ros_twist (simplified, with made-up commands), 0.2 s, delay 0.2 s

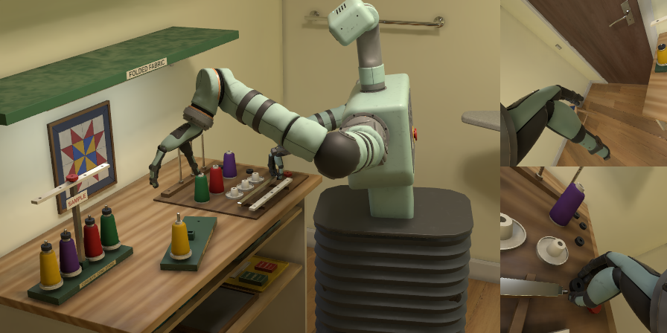R 383 -477 22, 0 0 -100, 64 -76 -1, 28, tips 13 19 105, 18 59 105, 3 59 106. L 409 521 395, 0 0 -100, -71 -71 0, 81, tips 13 10 103, 18 -89 104, 3 -90 105. Base. Camera -64 1917 948, 21 -92 -34, -98 -21 -3

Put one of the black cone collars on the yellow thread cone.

right_twist: {linear: {x: -0.001, y: 0.002, z: 0.001}, angular: {x: 0.00, y: 0.00, z: 0.00}}
right_gripper: {position: 0.005}
right_thumb: {thumb_x: 0.000, thumb_y: 0.014, thumb_z: 0.000}
right_index: {index_x: 0.000, index_y: -0.016, index_z: 0.001}
right_middle: {middle_x: 0.000, middle_y: -0.016, middle_z: 0.000}
left_twist: {linear: {x: 0.000, y: 0.002, z: -0.001}, angular: {x: 0.00, y: 0.00, z: 0.00}}
left_gripper: {position: 0.081}
left_thumb: {thumb_x: 0.000, thumb_y: 0.000, thumb_z: 0.000}
left_index: {index_x: 0.000, index_y: 0.000, index_z: 0.000}
left_middle: {middle_x: 0.000, middle_y: 0.000, middle_z: 0.000}
cmd_vel: {linear: {x: 0.000, y: 0.000}, angular: {z: 0.00}}
